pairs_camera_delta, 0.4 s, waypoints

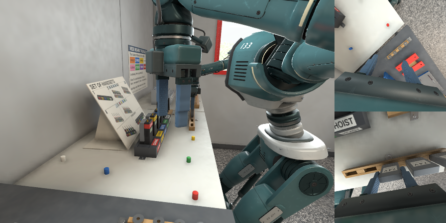R 155 -34 1128, -2 97 25, 13 -25 96, 55. L 7 5 347, -2 97 25, 44 24 -87, 67. Base. Camera 346, 2 -97 -26

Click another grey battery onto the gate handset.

R: position x=-12 y=-78 z=-30 rotation rx=+0.0 ry=+0.0 rz=+0.1 grip=-10 | L: position x=+0 y=+0 z=+0 | base forward=+0 left=+0 turn_left=+0.0
